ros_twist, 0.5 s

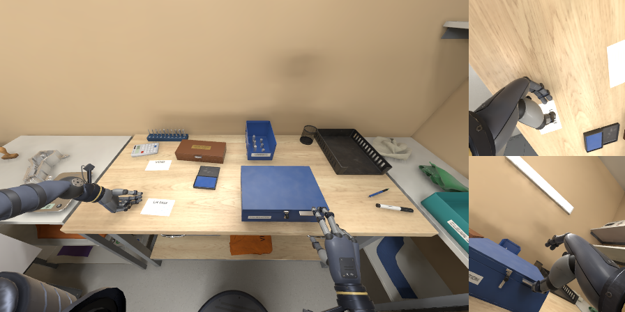R 359 -188 1077, 85 14 -50, 50 8 86, 86, tips 15 -4 124, 24 97 126, 6 98 126, -10 41 66, -22 39 60. L 428 488 944, 48 -77 -42, 11 -42 90, 25, tips 15 -27 124, 24 -67 126, 7 -66 126, -10 -40 66, -21 -39 59. Base. Head 10 43. Camera 131 14 1540, 72 12 -69, 17 -99 0

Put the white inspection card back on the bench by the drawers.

right_twist: {linear: {x: 0.000, y: 0.000, z: 0.000}, angular: {x: 0.00, y: 0.00, z: 0.00}}
right_gripper: {position: 0.086}
right_thumb: {thumb_x: 0.000, thumb_y: 0.000, thumb_z: 0.000}
right_index: {index_x: 0.000, index_y: 0.000, index_z: 0.000}
right_middle: {middle_x: 0.000, middle_y: 0.000, middle_z: 0.000}
right_ring: {ring_x: 0.000, ring_y: 0.000, ring_z: 0.000}
right_little: {little_x: 0.000, little_y: 0.000, little_z: 0.000}
left_twist: {linear: {x: -0.036, y: 0.057, z: 0.101}, angular: {x: 0.34, y: 0.23, z: -0.46}}
left_gripper: {position: 0.024}
left_thumb: {thumb_x: 0.000, thumb_y: 0.000, thumb_z: 0.000}
left_index: {index_x: 0.000, index_y: 0.000, index_z: 0.000}
left_middle: {middle_x: 0.000, middle_y: 0.000, middle_z: 0.000}
left_ring: {ring_x: 0.000, ring_y: 0.000, ring_z: 0.000}
left_little: {little_x: 0.000, little_y: 0.000, little_z: 0.000}
cmd_vel: {linear: {x: 0.000, y: 0.000}, angular: {z: 0.000}}
head: {pan: 0.00, tilt: 0.00}
